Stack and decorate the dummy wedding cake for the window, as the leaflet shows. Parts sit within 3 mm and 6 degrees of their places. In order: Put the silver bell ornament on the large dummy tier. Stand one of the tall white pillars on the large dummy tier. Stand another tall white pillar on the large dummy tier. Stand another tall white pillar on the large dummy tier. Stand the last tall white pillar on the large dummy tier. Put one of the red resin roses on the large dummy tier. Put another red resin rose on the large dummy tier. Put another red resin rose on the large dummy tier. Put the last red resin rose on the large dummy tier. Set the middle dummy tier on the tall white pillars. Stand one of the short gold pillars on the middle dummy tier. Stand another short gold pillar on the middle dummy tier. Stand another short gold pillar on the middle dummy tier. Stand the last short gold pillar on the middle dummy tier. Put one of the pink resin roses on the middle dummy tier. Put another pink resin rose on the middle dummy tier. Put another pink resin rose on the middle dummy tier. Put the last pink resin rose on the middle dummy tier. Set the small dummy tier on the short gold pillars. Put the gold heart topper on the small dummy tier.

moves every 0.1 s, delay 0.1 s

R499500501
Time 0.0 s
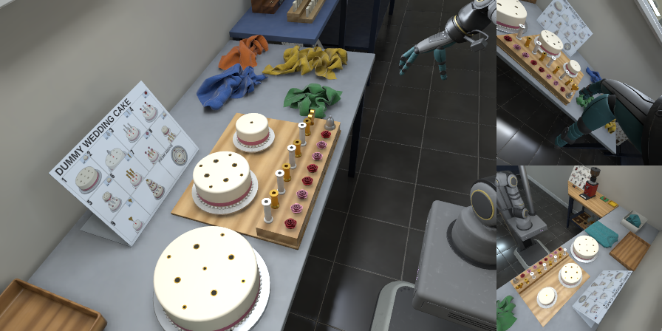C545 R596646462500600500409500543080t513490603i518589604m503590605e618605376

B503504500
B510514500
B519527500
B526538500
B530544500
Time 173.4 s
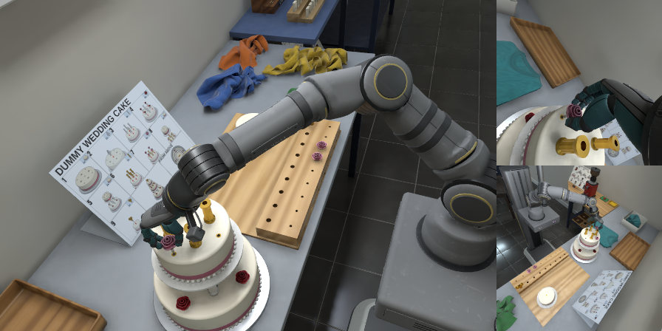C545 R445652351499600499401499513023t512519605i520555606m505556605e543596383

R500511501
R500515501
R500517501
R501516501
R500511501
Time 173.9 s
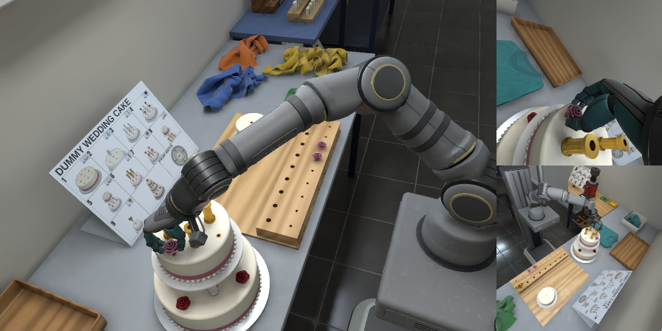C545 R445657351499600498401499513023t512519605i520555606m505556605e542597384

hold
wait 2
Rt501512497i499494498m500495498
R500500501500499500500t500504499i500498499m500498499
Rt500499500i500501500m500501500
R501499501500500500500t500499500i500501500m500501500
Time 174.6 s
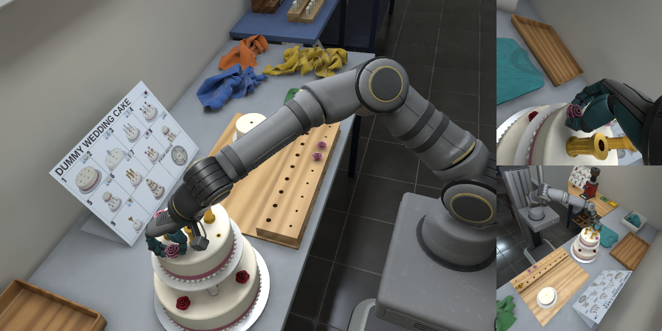C545 R445659351499600499401499512025t512518605i520555605m505556605e542598384

Rt500498500i500502500m500502500
R501496501500500500500t500498500i500502500m500503500
R500483501t500495500i500507500m500506500
R501467501t500499500i500505500m500503500
R505452506500501500500t501496500i500507500m500506500e513486497
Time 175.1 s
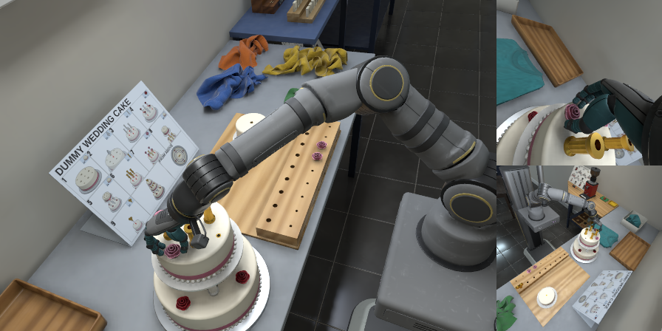C545 R445656351499600499401499512034t512514605i520561606m505561605e542597384

R511446515500503500500t501498500
R521454530500507500500
R531469543500510500500
R538485553500512500500
R542497558500513500500
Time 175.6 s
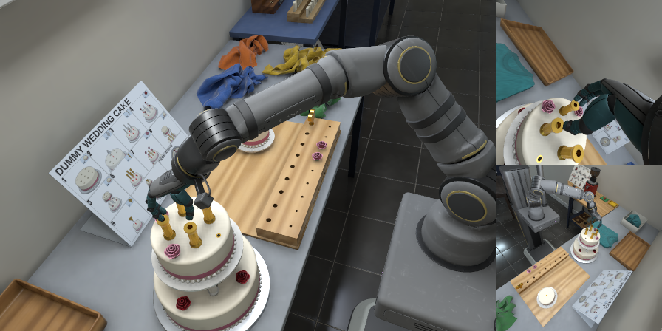C545 R454639363498600499402498521041t513513605i520566606m505566606e555588386

R543509559500514499500m501500500
R542519558500514499500
R541528557500513499500
R539533556500513499500e532488493
R539536555500513499500e527490491
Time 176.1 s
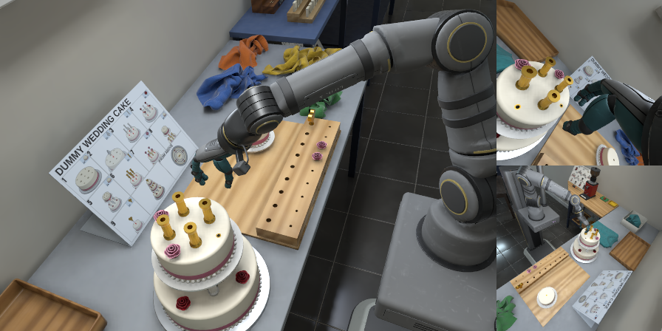C545 R469645383498600499407498537041t513512605i520566606m506566606e570581386

R538536554500513499500e521492490
R539537554500513499500
R539537554500512499500
R539537554501512499500
R538536554501512499500
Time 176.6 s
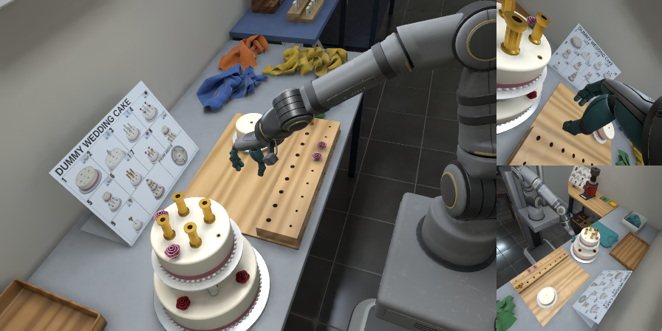C545 R485659404499600499415499553041t513512605i520566606m506566606e579578383

R538536553501513500500
R538536554500513500500
R538536553500513500500
R539537553500512499500
R539537553500512499500
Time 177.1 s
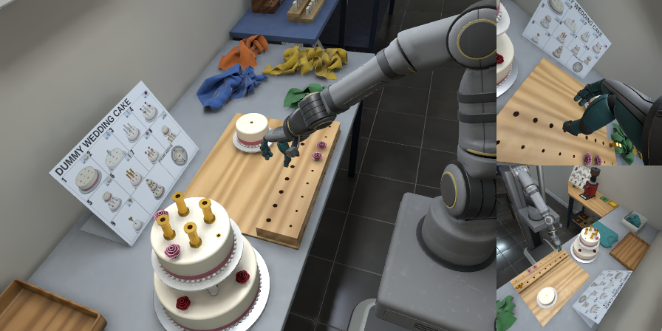C545 R503675427499600500427499568041t513512605i520566606m506566606e580579386

R539537553500512499500
R538537553501512499500
R538536554501513500500
R538536554501513500500
R537537553501512500500e519530542
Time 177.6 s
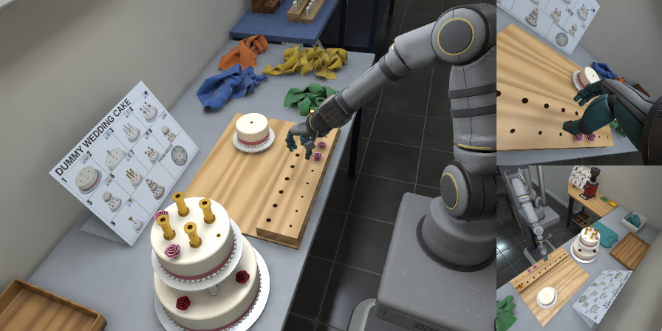C545 R517689445499600500438500579041t513512605i520566606m506566606e580584395

R533539547501511500500e520535541
R527541539501509500500e520538539
R518539526e516536533
R510535515t500503500i500498500m500497500e512532526
R504526506500502500500t500504499m500498499e508524518
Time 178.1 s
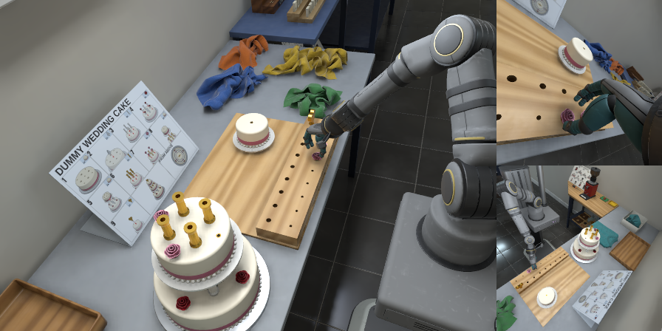C545 R530706462499600501449499586040t513513605i520566606m506566605e589600413

R501518502t500502500m500498500
hold
hold
hold
hold
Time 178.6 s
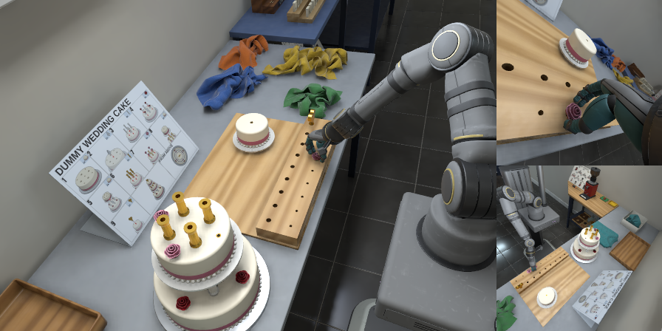C545 R530710462499600500450499586036t513515605i520564606m506564605e590604416

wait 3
R499500499
hold
hold
R500500500
hold
hold
Rt500505500i500494500m500495500
hold
Rt500505500i500494500m500494500
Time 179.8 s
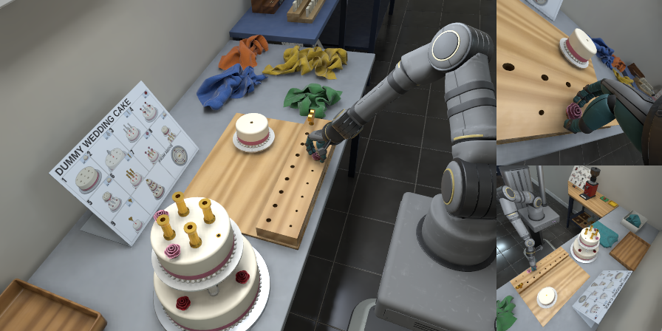C545 R530711462499600500450499586030t513518605i520560606m506560606e590604416

Rt500505500i500494500m500494500
Rt500500499i500494500m500499500
Rt500502499i499498499m500498499
Rt500508498i499498499m499496498
Rt501514497i499496498m499494498
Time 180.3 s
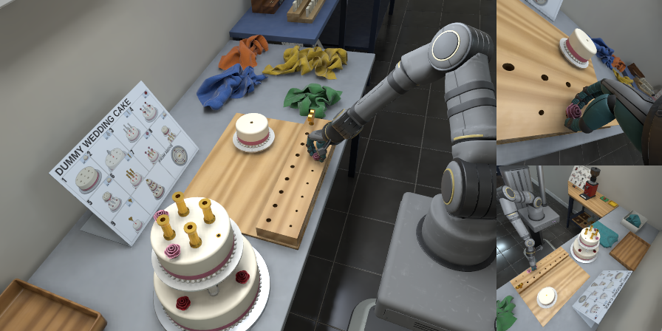C545 R530711462499600500450499586025t513518604i520556605m506557605e590604416

Rt501517497i499494499m500493498
Rt501515497m500493498
R500492500
R500476500i499492498
R496462494500496500500
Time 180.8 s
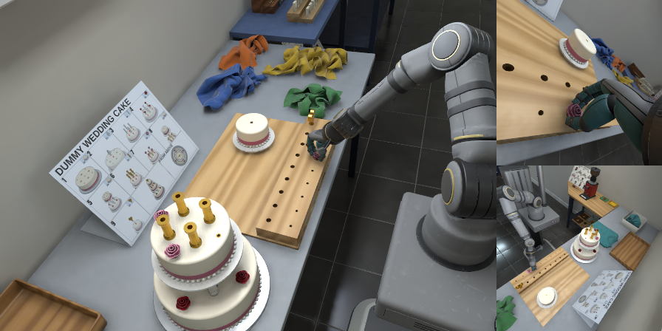C545 R530708462500600500450499586024t513521605i520556606m505558606e590602414

R490454484500490500500
R484455472500484500500
R479462464500479500500
R477469460500476500500
R476473459500475499500
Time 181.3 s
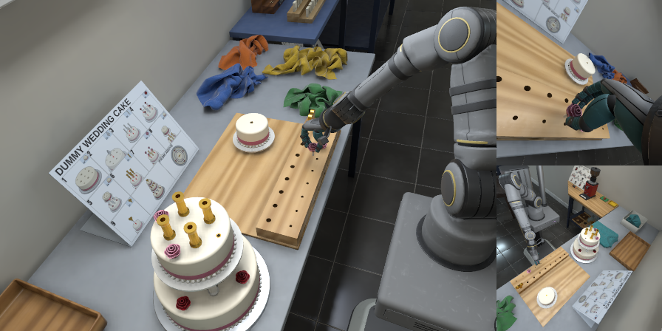C545 R524692452499600501433499574024t513520605i520556606m505558606e585587401

R476475458500474499500
R476475458500475500500
R476476457500475500500e488484468
R476476458500475500500e489486469
R476475458499474500500e491489471
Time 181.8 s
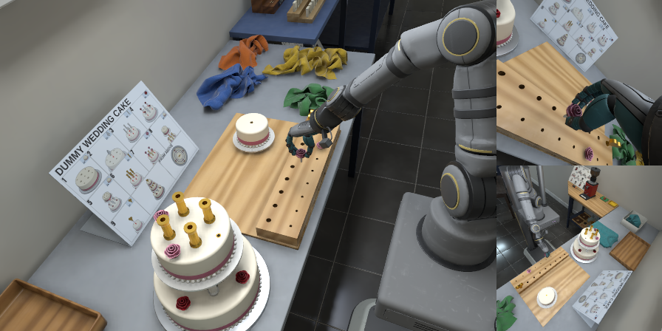C545 R515683437500600501413499549024t513520605i520556606m505558606e581581391

R476475458499474500500
R476475458499474500500
R476475458500475500500
R476475458500475500500
R476475458500475499500
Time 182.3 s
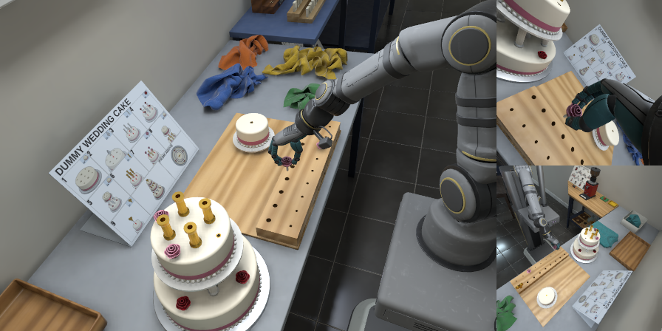C545 R505673421499600501401499516023t513520605i520556606m505558606e578577380

R476475458500474499500
R475475459500474500500
R476475459499474500500
R476475459499475500500
R476475458499475500500
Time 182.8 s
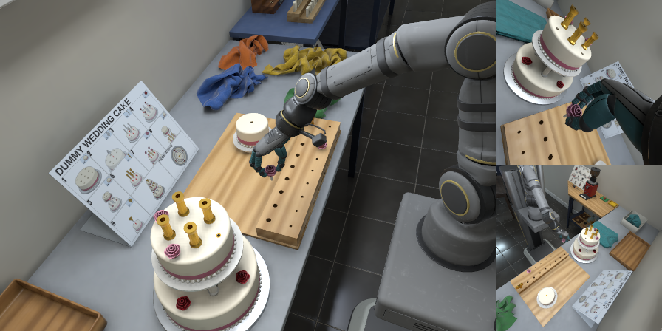C545 R493662402500600501403500477023t513520605i520556606m505558606e576576375

R476476458500475500500
R475476458500474500500
R475475459500474500500
R475475458500474500500
R476475459500475500500
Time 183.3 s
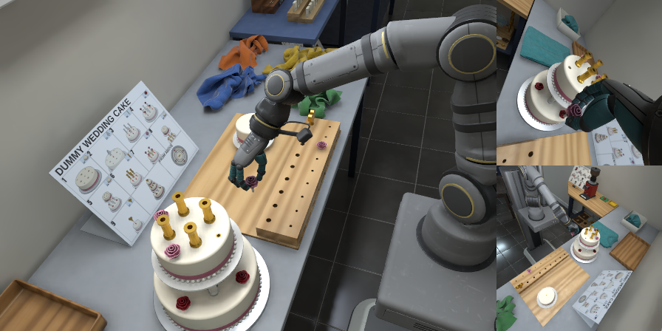C545 R483652386500600501417500444023t513520605i520556606m505558606e572578377

R476477458500475500500
R476479458500475500500
R476485459500475500500
R476491459499475500500
R478499462499477500500
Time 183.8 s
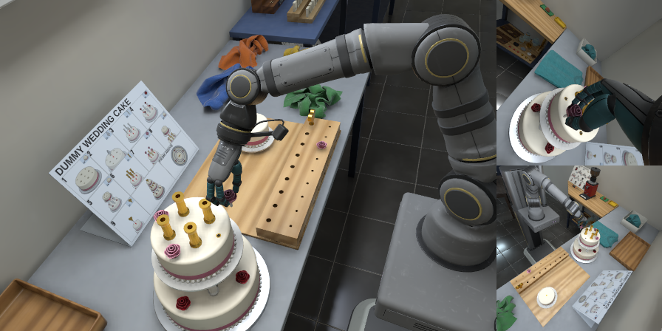C545 R474645371500600501438501421023t513520605i520556606m505558606e564581380

R481507467499480500500
R486512476500485500500
R492513486
R497512494
R499509499
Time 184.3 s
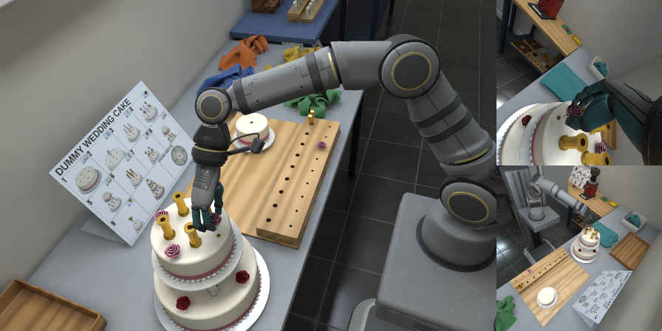C545 R467649360500600501458501409023t513520605i520556606m505558606e552588383

R500506501
R500504501
hold
hold
hold
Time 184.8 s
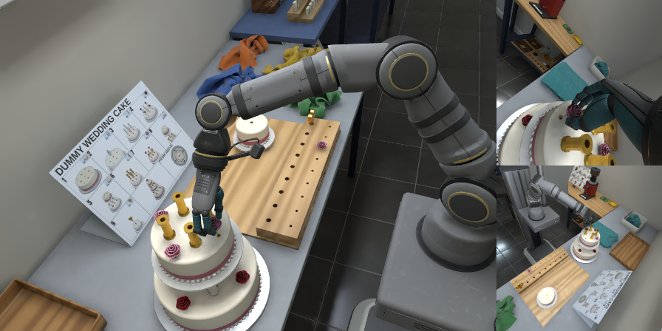C545 R467651360500600501458501409023t513520605i520556606m505558606e552589384

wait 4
R501499502
hold
hold
R500500501
hold
hold
R501501501498500500500
R502503501497500501500
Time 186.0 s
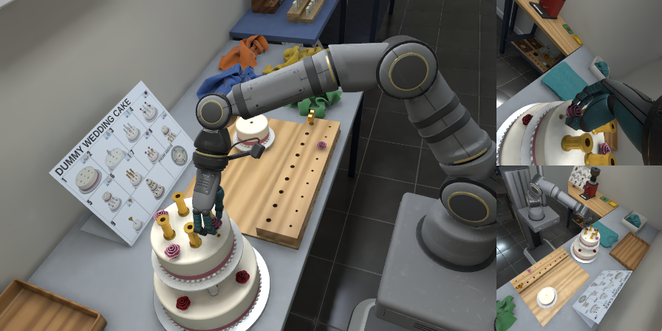C545 R467651360500600501458501409023t513520605i520556606m505558606e552589384

R502505501
R501507501498500500500
R500511501
R500516501
R500518500
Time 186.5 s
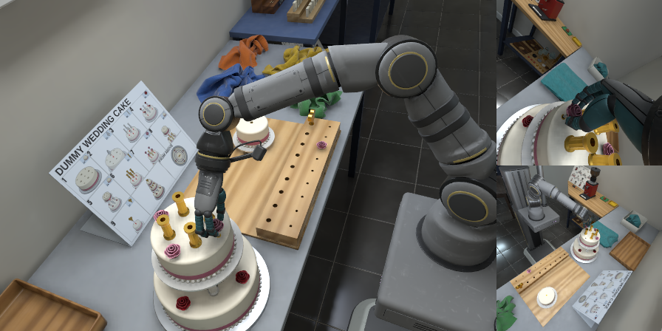C545 R467653360499600498458498409023t513520605i520556606m505558606e552590385

R500517500
R500511500
hold
hold
hold
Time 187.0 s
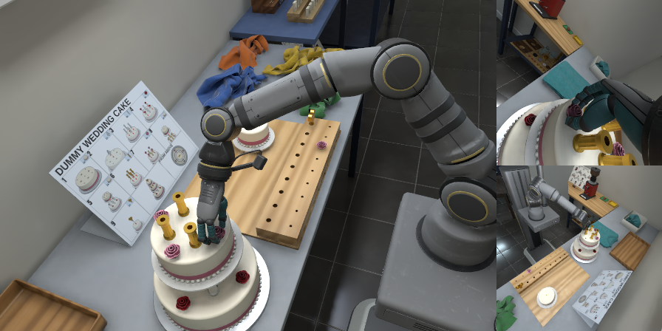C545 R467658360499600498458498409023t513520605i520556606m505557606e551591386

Rt500507499i499496499m500496499
R500500501500499500500t501500500i500500501m500499500
Rt500499500i500501500m500501500
R500500501500500500500t500499500i500502500m500502500
R500499501t500498500i500502500m500502500
R500496501500500500500t500498500i500503500m500503500
R500484501t500494500i500508500m500506500
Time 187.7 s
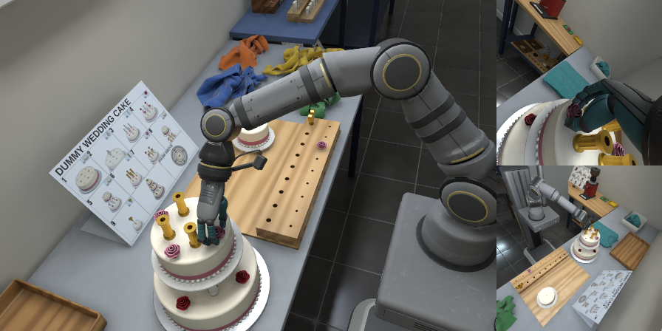C545 R467658360499600498458498409029t513517605i520559606m505560606e551591386

R502470503500501500500t500500499i500502499m500501499
R509463515500508500500t500496499i500505499m500504499
R518464530500517500500t500498500
R524474541500523500500m500503500
R526485546500525500500
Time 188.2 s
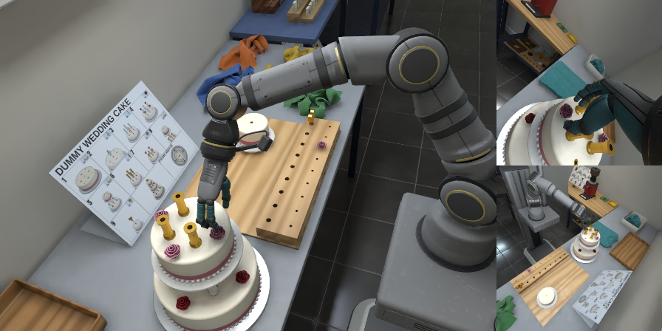C545 R470647365499600498449498414039t512513604i520565605m506565605e556586384

R526499547500526500500
R525510547500526500500
R525519546500526499500
R525523546500526499500
R525525546500525499500
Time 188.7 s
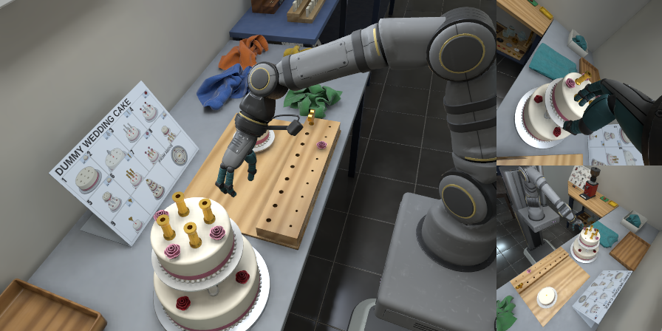C545 R481649383498600498422498437040t512513605i520566605m506566605e570579379

R526525547500525500500
R526525547500525500500
R526526547500526499500
R525526546500526499500
R525526546501526499500
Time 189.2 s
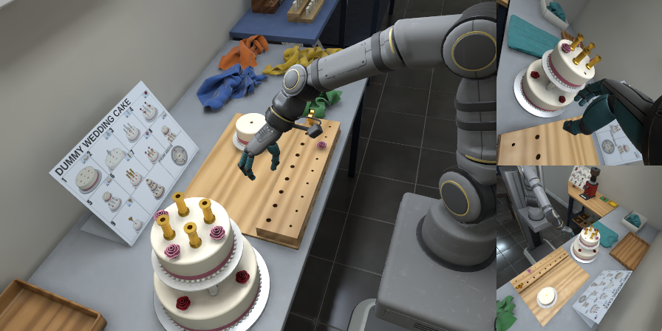C545 R493660403498600498404498472040t512513605i520566605m505566605e576577377

R525525546501526500500
R525525546501526500500
R525525546500526500500
R526526546500525499500
R526526546500525499500
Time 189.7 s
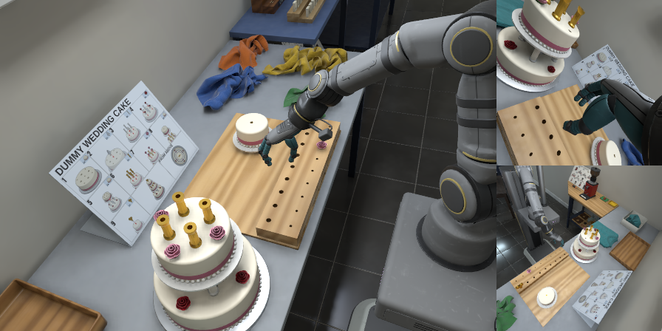C545 R504670421498600499400498507040t512513605i520566605m505566605e578577381

R525525546500525499500
R525525546500526500500
R525525546501526500500
R526526546501526499500
R525525546501526499500
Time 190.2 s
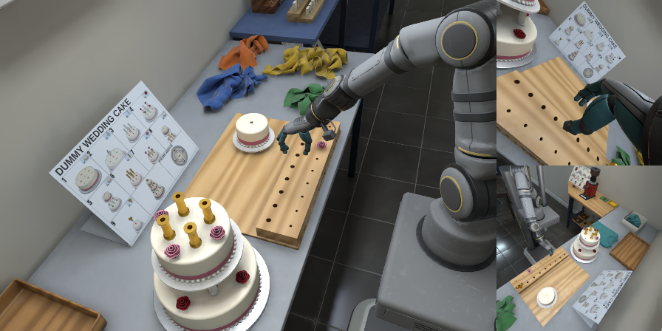C545 R514681439498600500409499541040t512513605i520566605m505566605e579581389

R525525546500526499500
R525525546500526500500
R525525546500525500500
R525525546500525500500
R525526546501526499500
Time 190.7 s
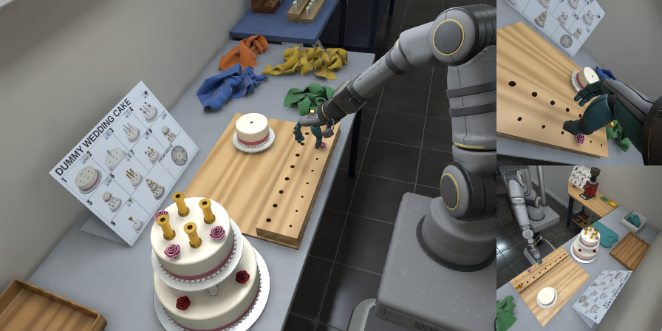C545 R524690455499600500427499568040t512513605i520566605m505566605e581586398

R525527545501526499500
R523531542501524499500
R520535537500521500500
R514536526500514500500
R507533515501508500500t500502500i500498500m500498500
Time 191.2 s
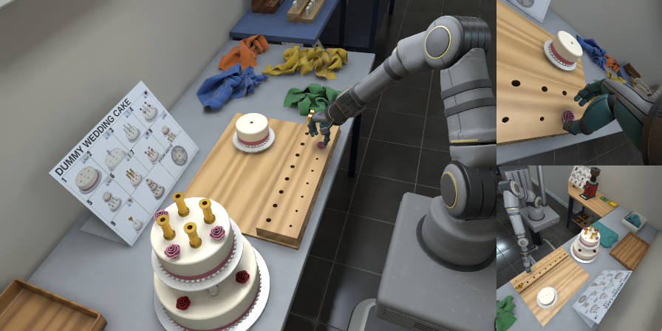C545 R535704473500600500454500589040t512513605i520566605m505566605e584598412

R503526507501504500500t501505500
R500517503t500502500
R500509501t500504499i500498500m500499500
R499504500t500499500i500499500
hold
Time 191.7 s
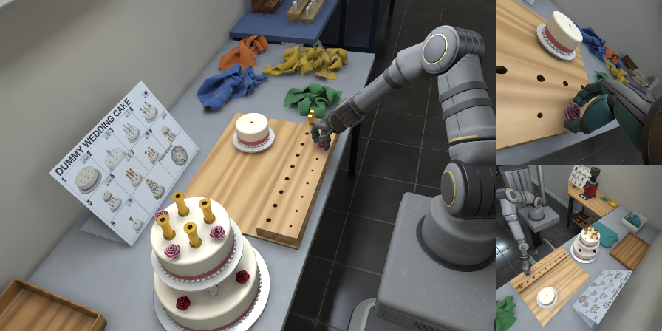C545 R536711474500600501457499590034t513517604i520563605m505564605e587605416

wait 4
R499500499
hold
hold
hold
Rt500503500i500497500m500498500
Rt500505500i500495500m500495500
Rt500505500
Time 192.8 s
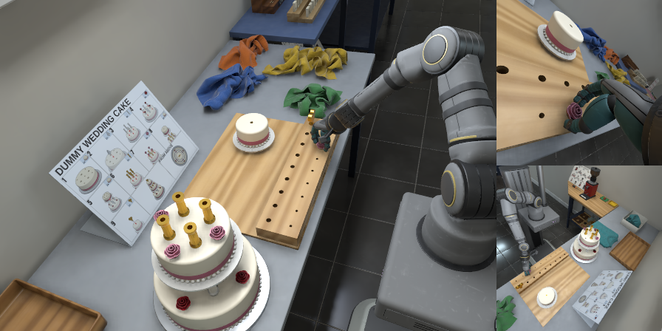C545 R535711474500600501457499590033t513516605i520562605m505563605e587605416

Rt500505500i500495500m500495500
Rt500505500i500495500m500495500
Rt500499500i500495500m500501500
Rt500505499i499499500m500499500
R500500500t501511497i499498499m500496498
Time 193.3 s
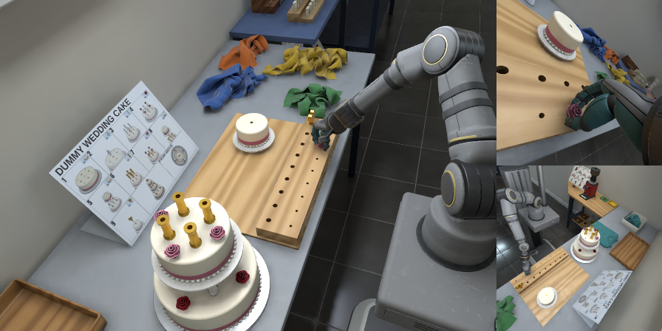C545 R535711474500600501457499590026t513519605i520557606m505559606e587605416

R500497500t501512497i499498499
R500484500i499496499
R498469498500499500500i499494499m500494499
R491458488500497500500
R482453477500495500500e479460463
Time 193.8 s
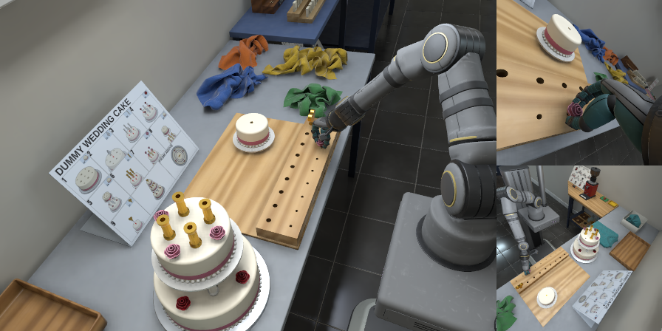C545 R535705474500600501457499590024t513521604i520557605m506559605e584599412

R471456464500492500500e479463460
R464461454500490500500e480467459
R460466448500489500500e483472460
R459468446499488500500
R458469446499488500500t501511498m499494498
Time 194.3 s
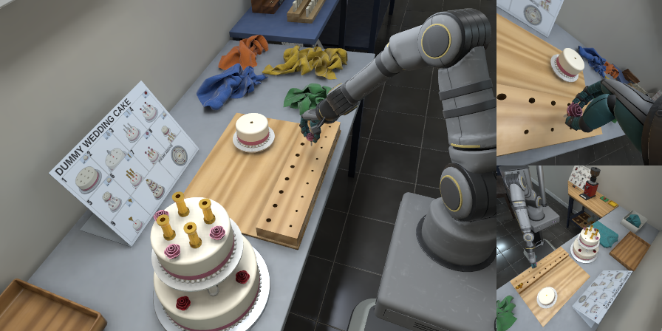C545 R522689459499600501446499584024t513521604i520557606m506558606e576585396

R458470446499488500500
R458470445500488499500t501512497
R458470445500488499500t501514497i500494498m500493498
R458469446500488500500i500493498
R458469446499488500500
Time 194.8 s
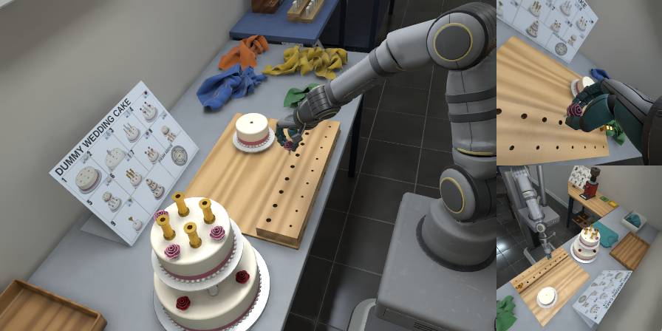C545 R505676438500600501433499574024t513521604i520557605m505558605e576580387

R458469446499488500500t500514496m500493497
R458469446499488500500
R458469446499488500500
R457469446500488500500
R457469446500488500500
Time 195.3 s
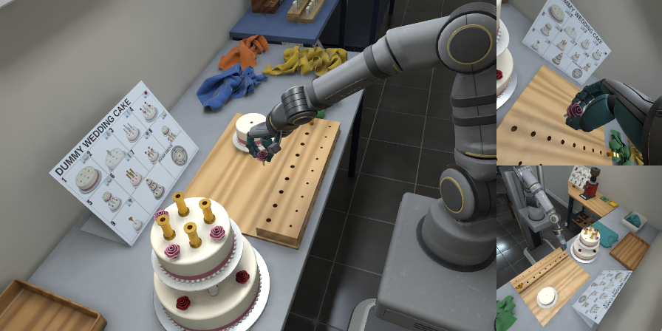C545 R487664417500600501422499562023t512521604i521557605m505558605e574579383

R458469446500488500500
R458468446499488500500
R458469447499488500500
R460471450499488500500
R463476453500489500500
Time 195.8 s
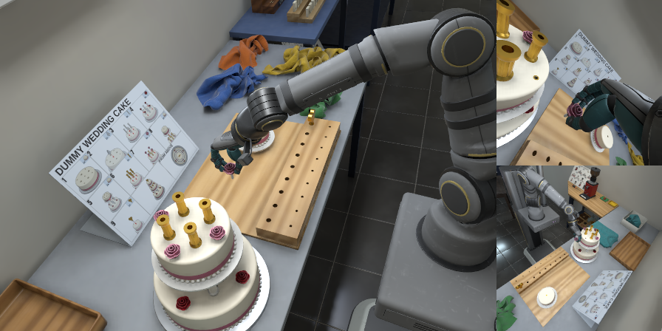C545 R469652396500600501412500548023t512521604i521557605m505558605e567581385

R469486461500491501500
R476496469500493501500
R485504481
R492508491t502514497i498493498m500493498
R497509497500499500500
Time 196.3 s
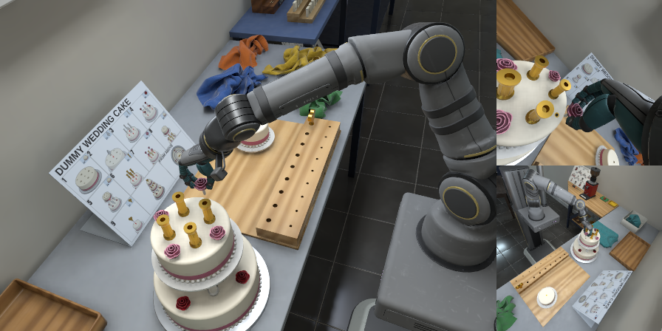C545 R458648382500600501408500539023t512521604i521557605m505558605e560585386

R499507500
R500505501
hold
R501502501
hold
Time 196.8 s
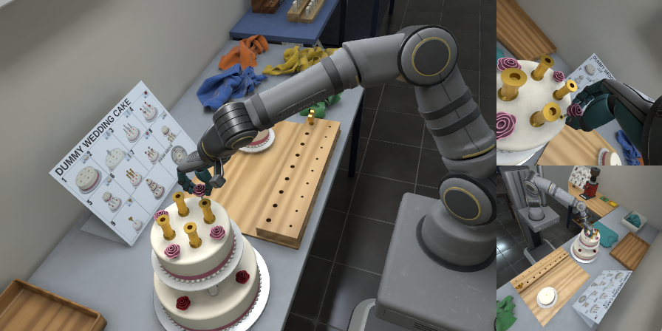C545 R458650382500600501408499538024t513521605i520557605m505558605e559586386

hold
hold
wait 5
R500501501500500501500
R500503501
R500505501
